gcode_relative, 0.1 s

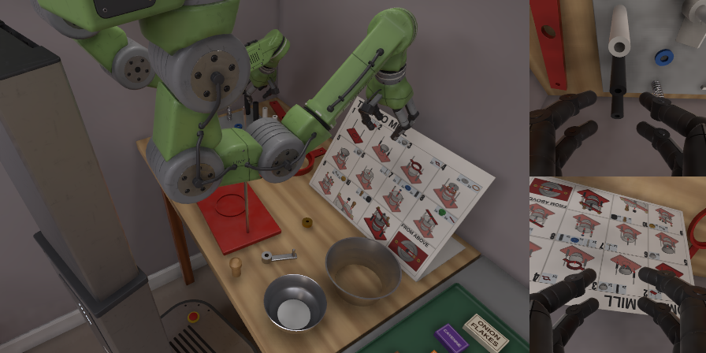R 523 -301 302, 31 0 -95, 0 100 0, 44, tips 18 -30 147, 18 30 147, -18 30 147, -18 -30 147. L 654 264 124, 13 47 -87, -96 26 0, 44, tips 18 30 147, 18 -30 147, -18 -30 146, -18 30 146. Base. Camera -223 -611 794, 55 52 -65, 69 -73 0

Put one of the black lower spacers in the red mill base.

T1 G91 G1 X0.4 Y-0.5 Z-0.3 A0.0 B0.0 C0.0 S44.3
T2 G91 G1 X-3.5 Y-5.1 Z-3.0 A0.0 B0.0 C0.0 S43.9
M100 (base) 0.4 -0.2 0.0
